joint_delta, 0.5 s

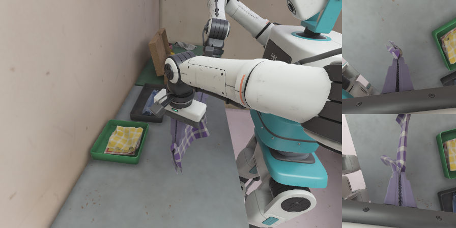R joints 120 21 -105 117 110 -63 24, 351 14 239, 8 22 -97, 92 -38 -1, 3. L joints 125 47 -124 111 -65 68 120, 422 186 208, 0 -16 -99, 92 -39 6, 3. Torso joints 388. Base. Camera 408 623 624, 7 -81 -58, -99 -12 4

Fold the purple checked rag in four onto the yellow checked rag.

R544413465521489541782503 L465396527425480541344502 B500500500
